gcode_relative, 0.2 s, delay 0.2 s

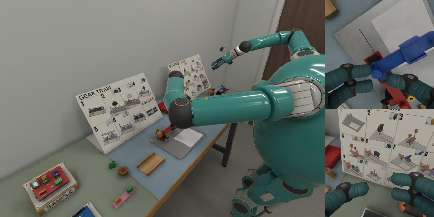R 527 -267 236, 72 27 -63, 36 -93 1, 30, tips 0 -24 129, 12 23 131, -12 23 131. L 469 237 83, -1 1 -100, -82 57 1, 18, tips 0 17 129, 12 -19 131, -12 -16 130. Base. Camera 38 826 589, 57 -65 -51, -76 -65 -2

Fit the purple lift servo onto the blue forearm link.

T1 G91 G1 X-4.5 Y-20.7 Z2.6 A-1.0 B2.6 C-3.3 S36.2
T1 M100 (thumb) 0.0 -3.2 -0.3
T1 M100 (index) 0.0 2.9 0.1
T1 M100 (middle) 0.0 2.5 0.2
T2 G91 G1 X0.4 Y-0.5 Z16.1 A-2.6 B1.3 C5.5 S17.1
